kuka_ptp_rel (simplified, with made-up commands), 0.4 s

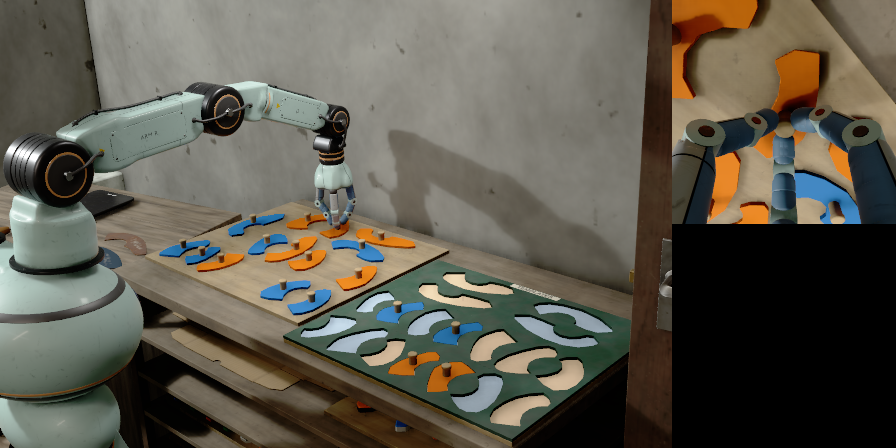R joints -3 75 33 0 66 79, 703 34 37, 2 0 -100, 23 -97 0, 12, tips 0 -13 146, 13 7 146, -12 7 147. Torso joints 313. Base. Camera -696 -1478 817, 63 69 -36, 72 -69 -6

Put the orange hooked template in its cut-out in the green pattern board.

PTP_REL {A1 1.95, A2 -9.38, A3 13.70, A4 0.27, A5 -4.33, A6 -2.06}
GRIP(0.0)
